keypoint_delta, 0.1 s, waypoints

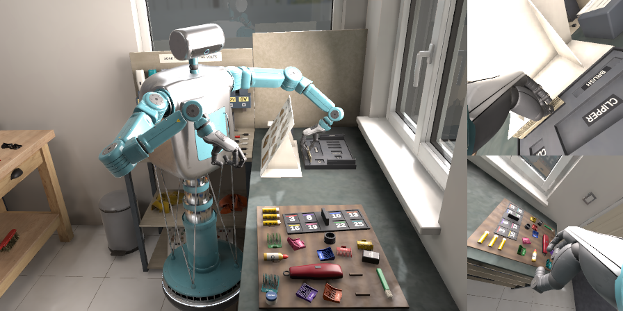R -47 589 1120, 0 100 0, 92 0 -39, 25, tips 16 19 107, 16 75 107, 6 44 74. L 334 826 1755, -10 99 0, 99 10 -10, 0, tips 15 -39 123, 21 -52 125, 4 -52 125. Base. Camera 878, -2 44 90, 100 5 0

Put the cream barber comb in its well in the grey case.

R500500500496500502504500499t500500500i500500501m500500499 L498500497502500502502500503t500490496i499507497m500504498 B500500500
